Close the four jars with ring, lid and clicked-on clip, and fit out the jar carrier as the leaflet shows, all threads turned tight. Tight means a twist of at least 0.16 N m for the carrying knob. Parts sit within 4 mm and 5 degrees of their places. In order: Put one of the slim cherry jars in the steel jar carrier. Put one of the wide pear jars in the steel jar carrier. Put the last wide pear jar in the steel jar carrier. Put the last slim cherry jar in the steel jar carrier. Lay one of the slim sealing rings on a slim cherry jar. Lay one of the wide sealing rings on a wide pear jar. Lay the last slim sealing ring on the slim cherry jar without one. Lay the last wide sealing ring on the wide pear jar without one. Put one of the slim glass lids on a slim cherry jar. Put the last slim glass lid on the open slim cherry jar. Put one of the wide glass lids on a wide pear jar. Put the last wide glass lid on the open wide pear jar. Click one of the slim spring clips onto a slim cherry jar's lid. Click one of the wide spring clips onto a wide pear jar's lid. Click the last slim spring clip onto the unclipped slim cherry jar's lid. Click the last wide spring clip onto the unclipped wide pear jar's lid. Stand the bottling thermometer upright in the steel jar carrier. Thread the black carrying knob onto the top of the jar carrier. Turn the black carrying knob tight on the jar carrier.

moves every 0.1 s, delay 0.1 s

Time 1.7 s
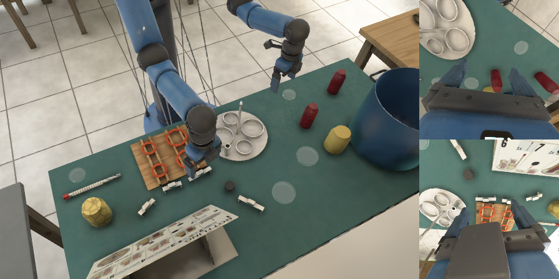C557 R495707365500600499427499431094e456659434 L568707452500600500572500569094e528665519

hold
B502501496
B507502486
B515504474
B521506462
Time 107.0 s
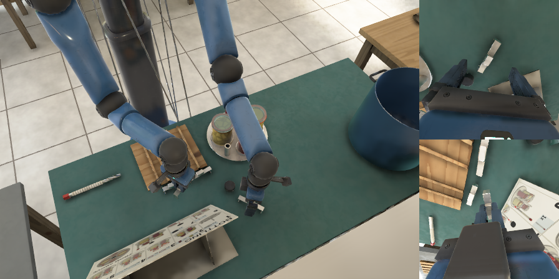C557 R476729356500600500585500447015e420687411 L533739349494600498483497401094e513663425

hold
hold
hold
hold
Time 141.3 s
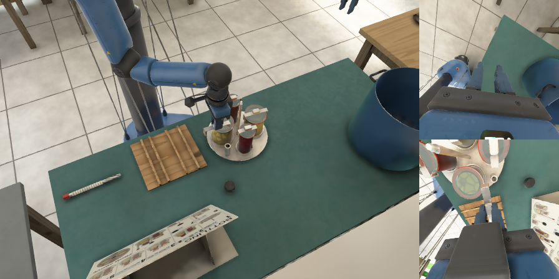C557 R507707406500600500535500406015e434664434 L637680529500600500566500425028e557626529

R512514530501502500500
R508511519
R504506509
R501501502500500500500
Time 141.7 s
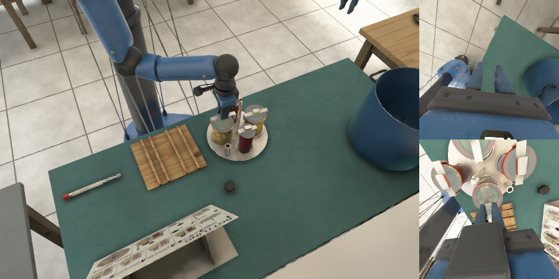C557 R512713420499600501532501405015e435664436 L637680530500600500566500425028e557626529

hold
hold
R499503499
R499507499
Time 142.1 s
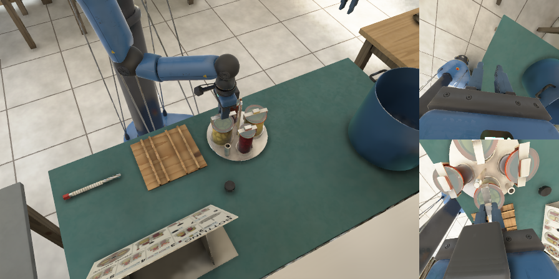C557 R512713420499600501532501405015e435664436 L637680529500600500566500425028e557626529

R499511499
R500514499
R500515500
R500514500
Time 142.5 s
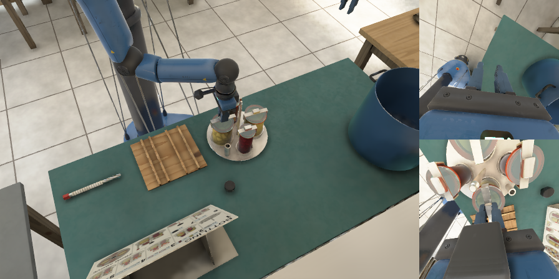C557 R512718420499600501532501405015e435664436 L637680530500600500566500425028e557626529

R499512500
R500509500
R499509500500501500500
R499511500
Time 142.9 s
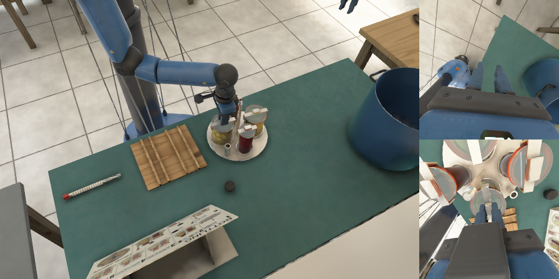C557 R512722420500600500532500405015e434664436 L637680530500600500566500425028e557626529

hold
hold
R499506500
R499499501
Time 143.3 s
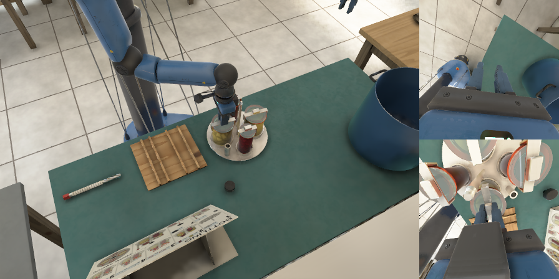C557 R512722420500600500531500405015e434664436 L636680530500600500566500425028e557626529

R499489501
R499479500
R499478500
R499484500
